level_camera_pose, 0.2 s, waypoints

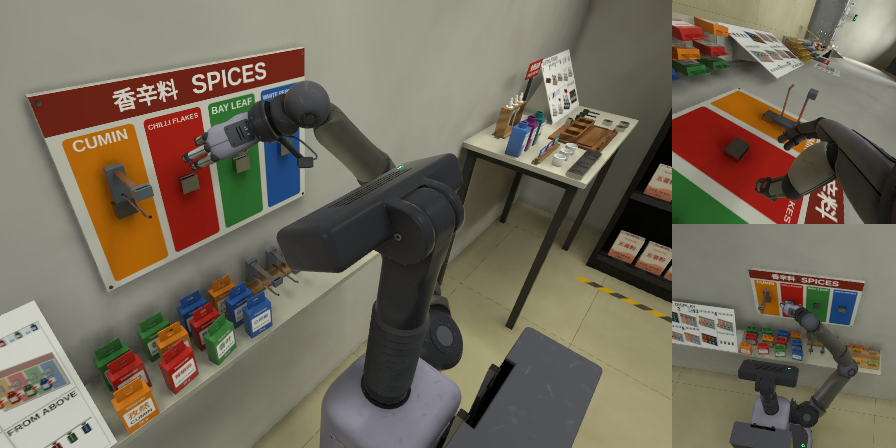R -205 309 619, -63 52 58, -67 2 -74, 51, tips 13 7 105, 20 71 106, 5 71 105, -9 34 55. Base. Camera 1522, 3 58 81, 100 -4 0
R449577405437552558433502426051t500500500i500500500m500500500r500500500 B500500500

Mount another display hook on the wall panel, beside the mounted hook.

R457593414437552558433502426051
